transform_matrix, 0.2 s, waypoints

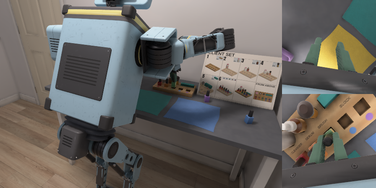R 450 -224 886, 27 -16 -95, -50 -86 0, 17. L 366 124 995, 16 -36 -92, -91 -41 0, 31. Base. Camera -608 -497 1314, 80 39 -45, 44 -90 1
right matrix: 0.821 -0.503 0.272 0.450 -0.477 -0.864 -0.159 -0.224 0.315 0.001 -0.949 0.886; gripper: 0.017
left matrix: 0.378 -0.911 0.162 0.366 -0.837 -0.411 -0.361 0.124 0.396 0.001 -0.918 0.995; gripper: 0.031
base: 0.000 0.000 0.000

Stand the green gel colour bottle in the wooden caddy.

right matrix: 0.821 -0.503 0.272 0.451 -0.477 -0.864 -0.159 -0.224 0.315 0.001 -0.949 0.878; gripper: 0.011
left matrix: 0.376 -0.912 0.166 0.367 -0.839 -0.411 -0.357 0.124 0.394 -0.005 -0.919 0.995
base: -0.001 0.000 0.000
